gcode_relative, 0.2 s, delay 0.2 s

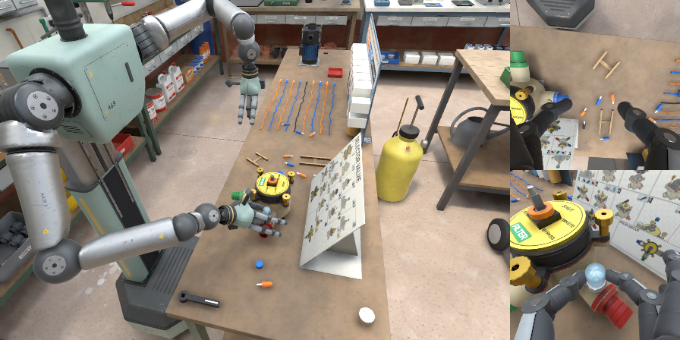R 573 -52 110, 58 64 -51, 74 -67 0, 19, tips 0 -18 145, 23 87 141, 0 19 146, -23 89 140. L 454 301 285, 0 0 -100, -1 100 0, 57, tips 0 38 145, 23 -103 129, 0 -36 147, -23 -103 129. Base. Camera 725 -681 857, -21 73 -65, 97 23 -5

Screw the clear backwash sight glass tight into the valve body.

T1 G91 G1 X1.9 Y0.3 Z0.1 A-0.5 B0.0 C17.1 S20.7
T1 M100 (middle) 0.0 1.1 -0.9
T2 G91 G1 X-0.4 Y-0.1 Z0.2 A0.0 B0.0 C0.0 S57.1
